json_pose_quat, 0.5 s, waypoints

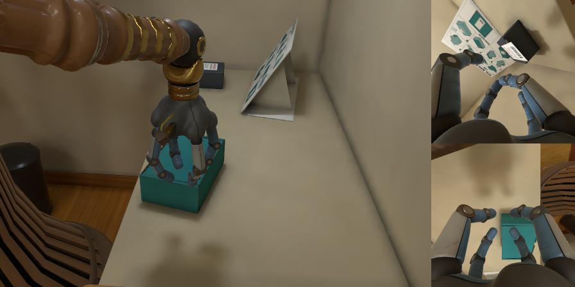R 443 -441 178, 0 0 -100, -14 99 0, 50, tips 0 -35 179, 35 0 179, 0 35 179, -34 0 179. L 671 425 163, 87 -36 -34, -31 13 -94, 0, tips 0 0 173, 70 0 179, 0 -15 175, -70 0 179. Base. Camera 251 -1121 689, 30 79 -53, 94 -34 3
{"right": {"position": [0.443, -0.441, 0.178], "rotation": [0.001, -0.068, 0.998, -0.001], "gripper": 0.050, "thumb": [0.000, -0.035, 0.179], "index": [0.035, 0.000, 0.179], "middle": [0.000, 0.035, 0.179], "ring": [-0.034, 0.000, 0.179]}, "left": {"position": [0.671, 0.425, 0.163], "rotation": [0.318, -0.453, 0.682, -0.477], "gripper": 0.000, "thumb": [0.000, 0.000, 0.173], "index": [0.070, 0.000, 0.179], "middle": [0.000, -0.015, 0.175], "ring": [-0.070, 0.000, 0.179]}, "base": [0.000, 0.000, 0.000]}

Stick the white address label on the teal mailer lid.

{"right": {"gripper": 0.049, "thumb": [0.000, -0.034, 0.178], "ring": [-0.035, 0.000, 0.179]}, "left": {"position": [0.671, 0.426, 0.163], "gripper": 0.005, "thumb": [0.000, 0.005, 0.175], "middle": [0.000, -0.019, 0.176]}}
